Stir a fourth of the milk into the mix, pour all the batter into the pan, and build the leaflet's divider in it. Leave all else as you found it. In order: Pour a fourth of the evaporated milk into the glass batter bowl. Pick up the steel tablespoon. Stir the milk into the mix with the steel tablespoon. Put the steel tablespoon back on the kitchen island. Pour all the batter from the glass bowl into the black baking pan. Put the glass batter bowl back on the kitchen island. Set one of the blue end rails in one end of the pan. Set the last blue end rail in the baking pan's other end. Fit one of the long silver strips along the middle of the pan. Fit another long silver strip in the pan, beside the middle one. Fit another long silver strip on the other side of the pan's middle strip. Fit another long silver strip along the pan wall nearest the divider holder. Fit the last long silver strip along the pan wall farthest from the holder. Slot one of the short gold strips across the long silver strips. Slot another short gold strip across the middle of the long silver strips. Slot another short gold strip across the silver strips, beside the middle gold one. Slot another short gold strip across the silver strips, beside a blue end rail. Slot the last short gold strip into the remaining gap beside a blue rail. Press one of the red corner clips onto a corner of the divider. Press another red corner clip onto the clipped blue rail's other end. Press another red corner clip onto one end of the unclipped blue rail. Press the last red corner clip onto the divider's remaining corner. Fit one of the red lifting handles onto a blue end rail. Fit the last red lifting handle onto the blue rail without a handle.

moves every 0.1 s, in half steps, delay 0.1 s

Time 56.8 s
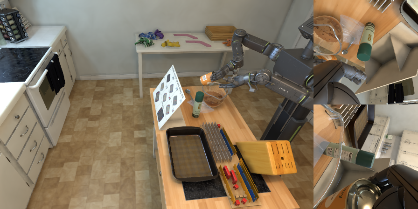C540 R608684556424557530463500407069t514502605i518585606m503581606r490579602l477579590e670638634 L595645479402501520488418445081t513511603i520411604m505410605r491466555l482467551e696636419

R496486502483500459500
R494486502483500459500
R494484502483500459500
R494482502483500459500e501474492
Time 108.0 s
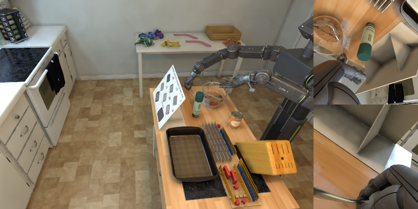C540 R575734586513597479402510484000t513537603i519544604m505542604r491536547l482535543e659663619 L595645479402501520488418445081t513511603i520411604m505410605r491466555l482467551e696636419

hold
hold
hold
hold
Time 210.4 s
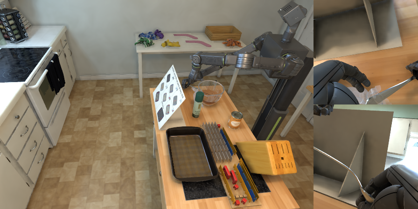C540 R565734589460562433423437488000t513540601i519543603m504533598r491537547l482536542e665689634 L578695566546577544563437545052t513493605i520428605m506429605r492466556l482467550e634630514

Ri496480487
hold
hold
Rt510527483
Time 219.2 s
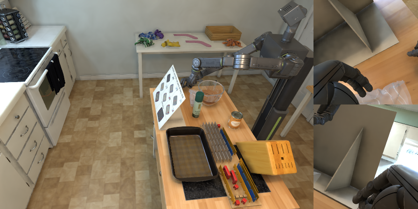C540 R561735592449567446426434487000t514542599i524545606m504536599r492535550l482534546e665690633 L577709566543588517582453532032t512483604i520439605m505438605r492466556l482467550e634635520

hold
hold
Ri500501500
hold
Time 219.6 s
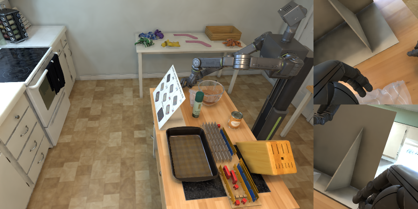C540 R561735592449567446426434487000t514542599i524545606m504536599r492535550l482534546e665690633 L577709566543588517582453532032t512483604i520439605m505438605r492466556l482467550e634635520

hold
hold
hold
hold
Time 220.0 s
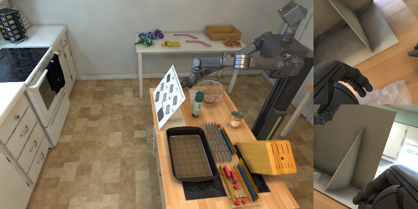C540 R561735592449567446426434487000t514541599i523544606m504536599r492535550l482534546e665690633 L577709566543588517582453532032t512483604i520439605m505438605r492466556l482467550e634635520

hold
hold
hold
hold
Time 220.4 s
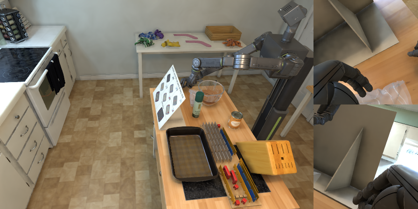C540 R561735592449567446426434487000t514541599i523544606m504537599r492535550l482534546e665690633 L577709566543588517582453532032t512483604i520439605m505438605r492466556l482467550e634635520

hold
hold
hold
hold
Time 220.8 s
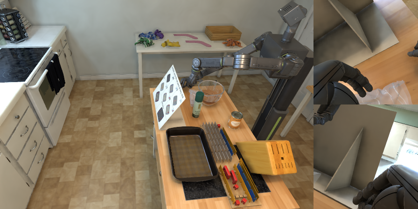C540 R561735592449567446426434487000t514541599i523544606m504537600r492535550l482534546e665690633 L577709566543588517582453532032t512483604i520439605m505438605r492466556l482467550e634635520

Ri501501500
Rt496486503i501500500m501507504r500499505l500499504
Rt496487503m501506504
hold
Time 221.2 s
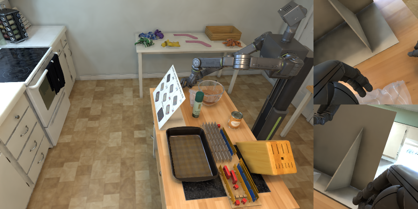C540 R561735592449567446426434487000t513539599i523543606m504538600r492535551l482534547e665690633 L577709566543588517582453532032t512483604i520439605m505438605r492466556l482467550e634635520

Rt497491501i500501500
Rt500496501i499500500
Rt501496501m500500501l501500500
Rt502508498i498495498m499497498r500500499
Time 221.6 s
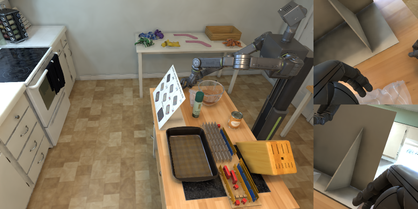C540 R561735592449567446426434487003t510526602i522541605m505543604r492534555l482533550e665690633 L577709566543588517582453532032t512483604i520439605m505438605r492466556l482467550e634635520

Rt504524490i495488495m499490494r500500498l501500498
Rt506536479i493482490m498484488
Rt505528483i496487492m499488491r500500497
Rt505518490i500490495m499492495l501500498
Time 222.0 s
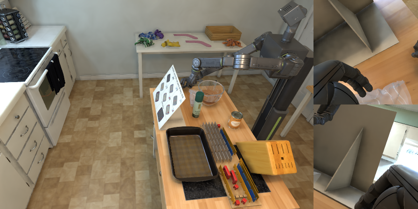C540 R561735592449567446426434487000t510535600i516536603m504539602r492534554l482533548e665690633 L577709566543588517582453532032t512483604i520439605m505438605r492466556l482467550e634635520

Rt503509495i501496498m499496497r500500498
Rt502501499i502500500m499500500r500500498l500500498
Rt501493502i503504501m499503502r500500498l500500498
Rt501491503i502506502m500504503r500500498l500500498
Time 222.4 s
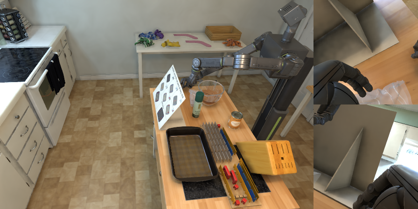C540 R561735592449567446426434487000t511536599i520536603m504540602r492534551l483533546e665690633 L577709566543588517582453532032t512483604i520439605m505438605r492466556l482467550e634635520

Ri501505502r500501498l500501498
Rt501499501i500501501m500499500r500501499l500501500
Rt502518493i496491496m500491495r500501500
Rt505532483i494483491m499484489
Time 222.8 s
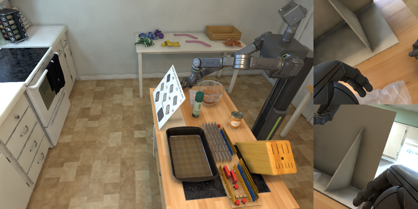C540 R561735592449567446426434487002t512528602i522542605m504544605r492534549l482534544e665690633 L577709566543588517582453532032t512483604i520439605m505438605r492466556l482467550e634635520

Rt505532481i494484490m499484489r500501499l500501499
Rt504520489i496489494m499490494r500501498
Rt502512494i498492496m499494497l500500498
Rt501504498i500496499m499498500r500501498l500501498
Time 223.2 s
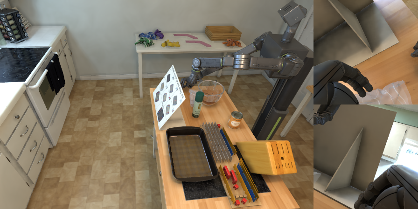C540 R561735592449567446426434487000t512538599i518538604m505538602r492535549l482535544e665690633 L577709566543588517582453532032t512483604i520439605m505438605r492466556l482467550e634635520

Rt499496500i503499500m498502502r499501498
Rt499491502i505501501m498506503l500501498
Ri502502501r499500500l500500501
Rm500504502r500499502l501499502
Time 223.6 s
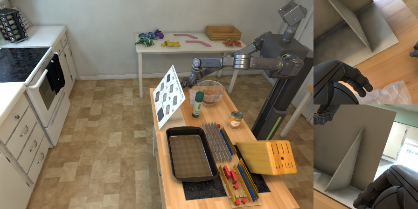C540 R561735592449567446426434487000t512534600i521540605m504540604r491536546l482536542e665690633 L577709566543588517582453532032t512483604i520439605m505438605r492466556l482467550e634635520

Rt502513495i498494498m500493496r500499503l501498503
Rt504529485i495485492m499485490l501499502
Rt506533480i493482490m499483488r500501500l500500501
Rt504522486i496487492m499489492r500501498l500501498
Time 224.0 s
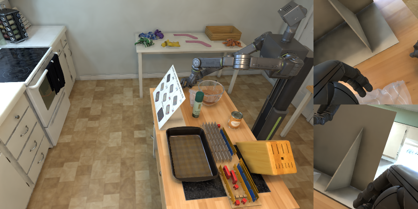C540 R561735592449567446426434487000t512537599i520538604m504539602r491535549l482534545e665690633 L577709566543588517582453532032t512483604i520439605m505438605r492466556l482467550e634635520

Rt502515492i498490495m498493496
Rt501507496i500495498m498497499r500501498
Rt499499500i502499500m498501501r500501498l500501498
Rt498490502i503503501m498505503
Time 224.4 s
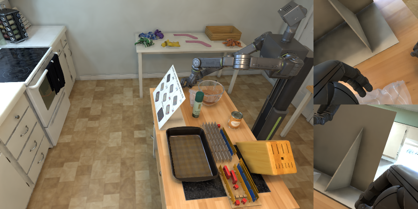C540 R561735592449567446426434487000t513537599i518540605m506538602r491536547l482535543e665690633 L577709566543588517582453532032t512483604i520439605m505438605r492466556l482467550e634635520

Rr500499500l500500501
Rr500499502l501499502
Rt501505499i499497499m500497499r500498504l501498503
Rt503522491i496488495m500489494r500499503
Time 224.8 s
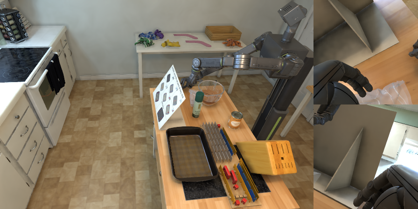C540 R561735592449567446426434487002t511528601i521542605m504543605r492536547l482535543e665690633 L577709566543588517582453532032t512483604i520439605m505438605r492466556l482467550e634635520

Rt506534481i494481490m499483488r500500501l500500501
Ri494485491r500501499l500501499
Rt503519489i496492495m497490493r500501498
Rt501512494i499495498m499494497l500501498
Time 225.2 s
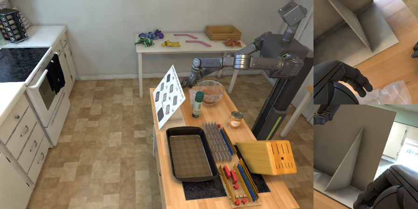C540 R561735592449567446426434487000t512537599i519536603m505539603r492535549l482534544e665690633 L577709566543588517582453532032t512483604i520439605m505438605r492466556l482467550e634635520

Rt500503498i501498500m498498499r500501498
Rt499495501i502502501m498502502r500501498l500501498
Rt498491502i500505501m498503502
Ri501505502m500503502r500499501l500499501
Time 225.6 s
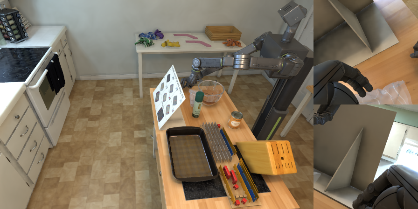C540 R561735592449567446426434487000t512536599i521538604m504540603r492537547l482535542e665690633 L577709566543588517582453532032t512483604i520439605m505438605r492466556l482467550e634635520

Rr500499503l501499503
Rt502514495i498495498m500493496r500499504l501498504
Rt505529485i495486492m499485490r500499502l501499502
Rt506534480i494482490m499483488r500500499l500500499
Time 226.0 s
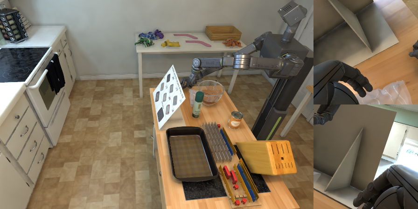C540 R561735592449567446426434487000t511531601i521541605m504541605r492536549l482534544e665690633 L577709566543588517582453532032t512483604i520439605m505438605r492466556l482467550e634635520

Rt504524486i496487492m499487491
Rt502516491i499491495m498491494
Rt501508495i500496498m498495497r500501498l500501498
Rt500500499i503500500m498499500
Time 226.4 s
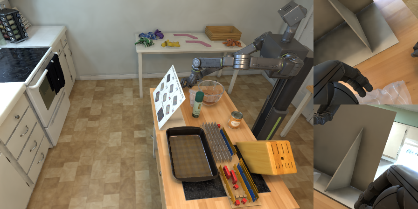C540 R561735592449567446426434487000t512537600i517538604m505539603r492536548l482534543e665690633 L577709566543588517582453532032t512483604i520439605m505438605r492466556l482467550e634635520

Rt499492502i506503502m499504503r499501498
Rr499500500l500500501
Rt499492502m501503502r500499502l500499502
Rt501506498i498496499m500496498r500499503l501499503
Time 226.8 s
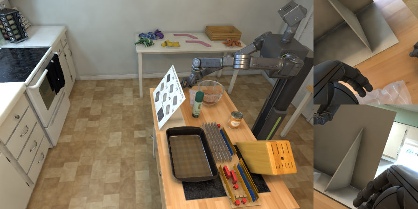C540 R561735592449567446426434487000t511532601i521542605m504542605r491536546l482535542e665690633 L577709566543588517582453532032t512483604i520439605m505438605r492466556l482467550e634635520

Rt504523489i495487494m499488492
Rt506534480i493481490m499482487l501500501
Rt505528483m498485489r500500499l500501499
Rt503520489i499488494m497490493r500501498
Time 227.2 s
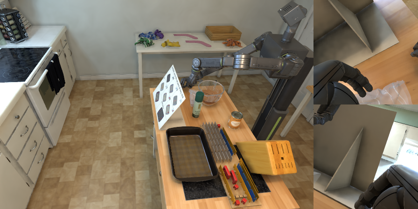C540 R561735592449567446426434487000t512536599i517539604m506539604r491535549l482534545e665690633 L577709566543588517582453532032t512483604i520439605m505438605r492466556l482467550e634635520

Rt502512493i500494497m498493496l500500498
Rt500504498i501499500m498498499r500501498l500500498
Rt499495501i502503501m498502501r500501498
Rt499492502i501505502m498503502l500501499
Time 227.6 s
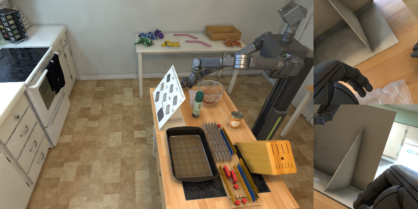C540 R561735592449567446426434487000t513536600i521538604m506539604r491536547l482535543e665690633 L577709566543588517582453532032t512483604i520439605m505438605r492466556l482467550e634635520

Ri500503501r500499501l500500501
Rt500496501i501502501r500498503l501499503
Rt502516494i497492497m499492495
Rt504530484i495484492m498485489
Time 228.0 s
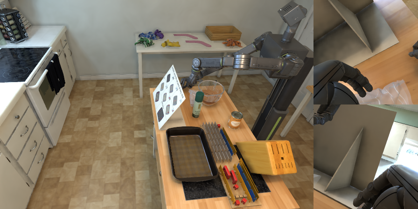C540 R561735592449567446426434487000t512529601i521542606m504542606r492536547l482535543e665690633 L577709566543588517582453532032t512483604i520439605m505438605r492466556l482467550e634635520

Rt505532480i494483490m499483487r500501500l500501500
Rt504521487i496487493m500490493r500501498l500500498
Rt502513493i498490495m499493496l500500498
Rt500505497i500495498m499497499l500501498
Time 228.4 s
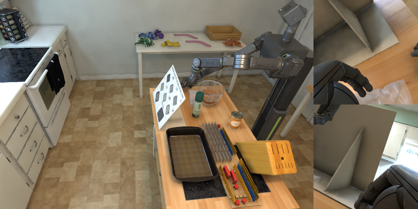C540 R561735592449567446426434487000t513540598i518539604m505537602r492536549l482535544e665690633 L577709566543588517582453532032t512483604i520439605m505438605r492466556l482467550e634635520

Rt499497500i502499500m499501502r500501498l500501498
Rt498490502i503502501m499505504
Rm500505503r499500500l500500501
Rr500499502l501499502
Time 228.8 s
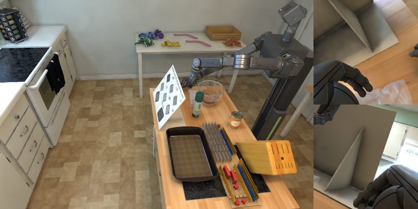C540 R561735592449567446426434487000t513537599i521541605m504538604r492537546l482535542e665690633 L577709566543588517582453532032t512483604i520439605m505438605r492466556l482467550e634635520

Rt499498501i500499500m500501500r500499503l501499503
Rt502517494i497491497m500492495r500499503l501499503
Rt505531484i494484492m499484489l500500502
Rt506532480i494483490m499484487r500500499l500501500
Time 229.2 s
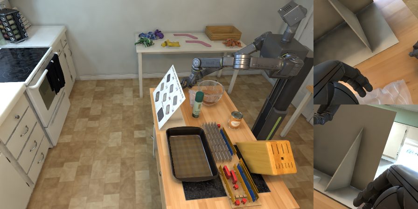C540 R561735592449567446426434487000t512532600i521540605m504540605r492535549l482534544e665690633 L577709566543588517582453532032t512483604i520439605m505438605r492466556l482467550e634635520

Rt504522487i496488493m499488491l500500498
Rt502513493i497491496m499492495l500500498
Rt500505497i500495498m499496498r500501498l500500498
Rt499498500i502498500m499501501r500501498
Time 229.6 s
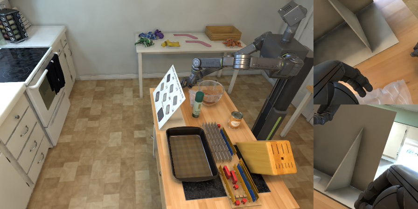C540 R561735592449567446426434487000t513539599i518540605m505537602r492535548l482534544e665690633 L577709566543588517582453532032t512483604i520439605m505438605r492466556l482467550e634635520

Rt498490502i503502501m499504503l500501498
Rl500501500
Ri501504501r500499502l501500502
Rt499498501i500501500m501501500r500499503l501499503
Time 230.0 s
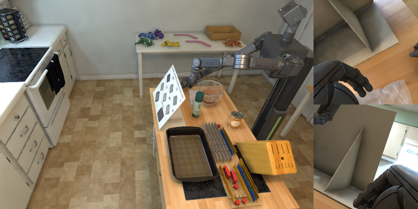C540 R561735592449567446426434487000t512533600i521541605m504540605r492536546l481535542e665690633 L577709566543588517582453532032t512483604i520439605m505438605r492466556l482467550e634635520

Rt502517494i497492497m500492495r500499503l501499503
R505480503t503519493i497492497m500491494 L504486499
R506438509504498499500t502506498i500503500m500501498r500500502l501499502 L504452499
R513410524509494494500t500488503i502516503m501515502l501498503 L504420499
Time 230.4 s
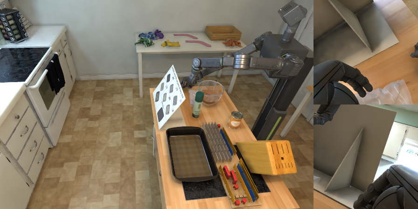C540 R561734592449567446426434487000t511536600i519538604m503538604r492535550l482534545e666690634 L577709566544588517582453532032t512483604i520439605m505438605r492466556l482467550e634635519

R528418549520488486500t499480504i502522503m500518502r500498504l500499502 L504400499
R541448573526484478500i501520502m501517502l500500502 L504394499
R546476591533480473500t500489502i500512500m501511501r500499503l500500502 L504392499
R546488599535480471500 L502406498
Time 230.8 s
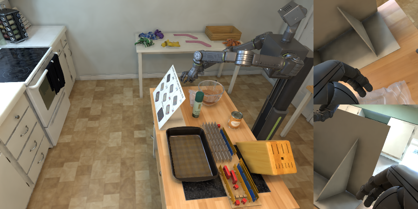C540 R564721599456575451423440476023t511521603i522557607m505555605r492534553l482533548e666680654 L577694566543589517583454532032t512483604i520439605m505438605r492466556l482467550e635626517

R544490601537480470500i499501499r500500501 L504438497
R544490601535480471500r500500501l500500501
R544488599537480470500e487390525
R542488598537480470500t501501500i499499499m500500499e490402512
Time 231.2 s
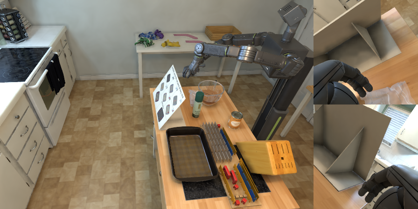C540 R572720615475590463419460457031t512517604i521561606m505561606r492533555l482533549e663657667 L577682566543589517582454532032t512483604i520439605m505438605r492466556l482467550e636621516

R544488597537480470500
R543488595537478472500t501501501
R543486595537478472500e494446499
R543486593539478472500e498464500
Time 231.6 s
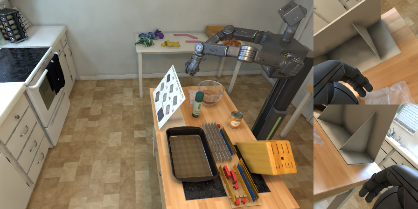C540 R580719633493598481421483442030t512518604i520560605m505561605r492534555l482533550e662642670 L577682566543588517582453532032t512483604i520439605m505438605r492466556l482467550e636621517

R543488593539480470500e498480500
R543490593539480470500e500490500
R543490593537480472500e500494500
R543490593537480472500e500502500
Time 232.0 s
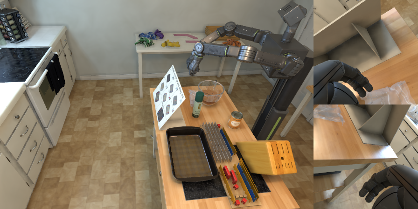C540 R588718649510599503428509431030t513518605i520560605m505561605r492534555l482533550e664637671 L577682566543588517582453532032t512483604i520439605m505438605r492466556l482467550e636621517

R545490591537480472500e500506500
R545490591539480472500e498512498
R545492593539480472500e497516496 Le500500510
R541492582534482475500
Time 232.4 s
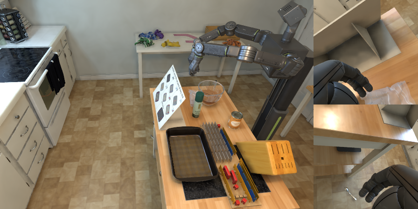C540 R595717666524594525440535428030t513518605i520560605m505561605r492534555l482533550e665637673 L577682566543588517582453532032t512483604i520439605m505438605r492466556l482467550e636621517

R527492552521488484500
R515494524
R505496505505498497500
R502496500
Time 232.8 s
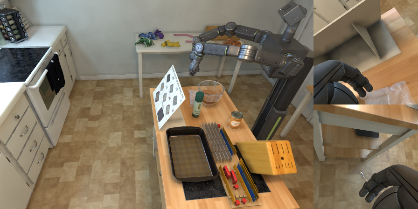C540 R600716678531586540450551430030t513518605i520560605m505561605r492534555l482533550e665638673 L577682566543588517582453532032t512483604i520439605m505438605r492466556l482467550e636620517

hold
hold
hold
R504498497
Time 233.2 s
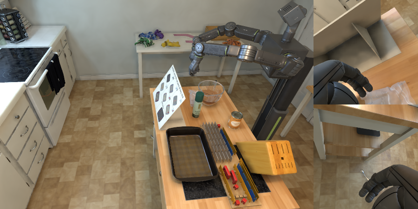C540 R600716678531585541450552430030t513518605i520560605m505561605r492534555l482533550e665638673 L577682566543588517582453532032t512483604i520439605m505438605r492466556l482467550e636620517

R503498495
hold
hold
hold
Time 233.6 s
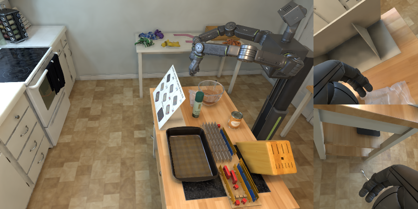C540 R600716678531585541450552430030t513518605i520560605m505561605r492534555l482533550e665638673 L577682566543588517582453532032t512483604i520439605m505438605r492466556l482467550e636620517

R504498497
hold
hold
hold
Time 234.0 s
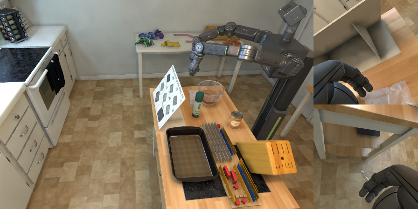C540 R600716678531585541450552430030t513518605i520560605m505561605r492534555l482533550e665638673 L577682566543588517582453532032t512483604i520439605m505438605r492466556l482467550e636620517

hold
hold
hold
hold
